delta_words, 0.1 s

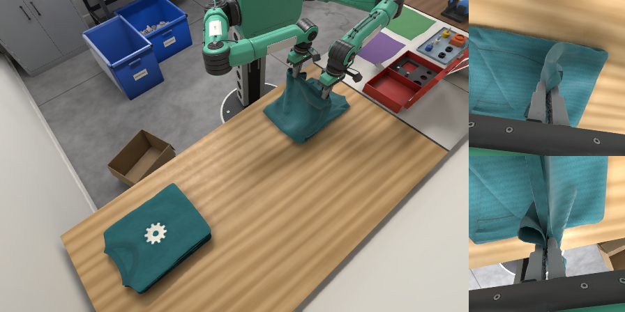R 217 899 954, -7 100 -6, -77 -9 -63, 4. L 324 896 818, -7 100 -5, -78 -9 -62, 5. Base. Camera 1900, -6 86 51, 100 7 0

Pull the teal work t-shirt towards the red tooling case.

R right 4 down 5 away 3 tipaway 0 close 4 L right 4 down 5 away 3 tipaway 0 close 5 B500500500
